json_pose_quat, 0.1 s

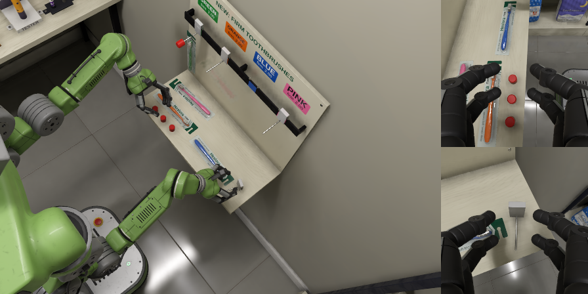R 561 -238 81, 67 -24 -70, -32 -95 1, 46, tips 18 -31 146, 18 31 147, -18 31 147, -18 -31 146. L 539 106 139, 13 -69 -72, -99 -7 -12, 36, tips 18 26 147, 18 -26 147, -18 -26 147, -18 26 147. Base. Camera 176 -468 1389, 32 24 -92, 76 -64 10
{"right": {"position": [0.561, -0.238, 0.081], "rotation": [0.067, 0.910, -0.150, 0.380], "gripper": 0.046, "thumb": [0.018, -0.031, 0.146], "index": [0.018, 0.031, 0.147], "middle": [-0.018, 0.031, 0.147], "ring": [-0.018, -0.031, 0.146]}, "left": {"position": [0.539, 0.106, 0.139], "rotation": [0.215, 0.661, -0.649, 0.310], "gripper": 0.036, "thumb": [0.018, 0.026, 0.147], "index": [0.018, -0.026, 0.147], "middle": [-0.018, -0.026, 0.147], "ring": [-0.018, 0.026, 0.147]}, "base": [0.000, 0.000, 0.000]}

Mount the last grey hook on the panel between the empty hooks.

{"right": {"position": [0.565, -0.243, 0.070], "rotation": [0.068, 0.908, -0.162, 0.380], "index": [0.018, 0.031, 0.146], "middle": [-0.018, 0.032, 0.147]}, "left": {"rotation": [0.214, 0.661, -0.649, 0.311], "gripper": 0.037}}
